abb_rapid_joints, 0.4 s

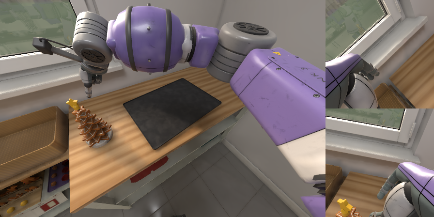R joints 116 5 -87 91 64 -63 86, 486 212 268, -10 40 -91, 97 26 0, 17, tips 15 25 124, 15 69 125, 7 44 67, -10 41 61. L joints 91 87 -40 105 80 -86 26, 440 448 345, 0 -1 -100, -99 -17 0, 96, tips 15 12 123, 21 -106 124, 4 -106 125, -13 -107 122. Torso joints 477. Base. Camera 142 -10 507, 68 -9 -73, -13 -99 0
T_ROB_R: MoveAbsJ [116.0,4.9,-87.0,90.6,64.2,-62.6,86.3], vmax, fine, tool0;
T_ROB_R: g_MoveTo 16.6;
T_ROB_R: Set_thumb [15.2,25.1,124.3];
T_ROB_R: Set_index [15.4,69.0,125.4];
T_ROB_R: Set_middle [6.7,44.4,67.5];
T_ROB_R: Set_ring [-9.8,40.9,61.0];
T_ROB_L: MoveAbsJ [91.0,86.5,-40.5,105.0,80.2,-86.4,25.9], vmax, fine, tool0;
T_ROB_L: g_MoveTo 96.0;
T_ROB_L: Set_thumb [15.1,12.0,123.1];
T_ROB_L: Set_index [21.1,-105.7,124.2];
T_ROB_L: Set_middle [4.0,-106.2,125.3];
T_ROB_L: Set_ring [-12.5,-106.9,121.5];
Set_torso [476.9];
Set_base [0.0,0.0,0.0];

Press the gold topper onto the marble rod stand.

T_ROB_R: MoveAbsJ [113.1,14.3,-84.8,88.7,73.1,-56.7,65.5], vmax, fine, tool0;
T_ROB_R: g_MoveTo 46.7;
T_ROB_R: Set_thumb [15.0,4.7,124.4];
T_ROB_R: Set_index [15.4,88.0,125.4];
T_ROB_R: Set_middle [6.7,44.0,73.6];
T_ROB_R: Set_ring [-9.7,40.3,65.9];
T_ROB_L: MoveAbsJ [91.0,86.6,-40.5,105.0,80.2,-86.4,25.8], vmax, fine, tool0;
